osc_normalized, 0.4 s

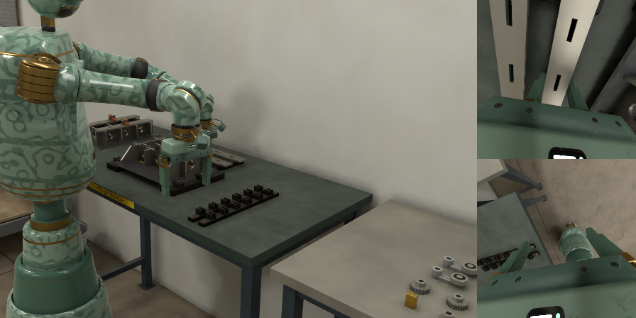R 392 -446 188, 0 0 -100, -86 -50 0, 110. L 532 268 18, 0 0 -100, -81 -58 -1, 40. Base. Camera 267 -1600 650, 20 93 -32, 98 -20 3

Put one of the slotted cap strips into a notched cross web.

[0.000, 0.000, 0.000, 0.000, 0.000, 0.000, -1.00, -0.039, -0.024, 0.433, 0.000, 0.000, 0.000, 0.99, 0.000, 0.000, 0.000]
